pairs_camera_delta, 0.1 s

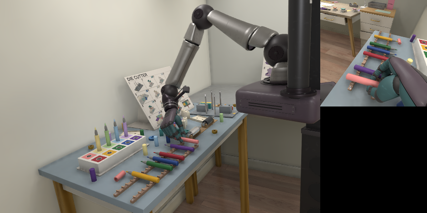R 89 132 1001, 49 87 -9, -58 25 -78, 4, tips 15 33 124, 16 59 125, 7 44 69, -10 40 61, -21 40 55. Base. Camera 420, -11 -96 -25

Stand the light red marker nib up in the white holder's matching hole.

position x=-30 y=-28 z=-16 rotation rx=+5.1 ry=-2.4 rz=+6.9 grip=-4 thumb thumb_x=+1 thumb_y=+11 thumb_z=-3 index index_x=+2 index_y=-11 index_z=-4 middle middle_x=+0 middle_y=+0 middle_z=-2 ring ring_x=+0 ring_y=+0 ring_z=-2 little little_x=+0 little_y=+0 little_z=-1
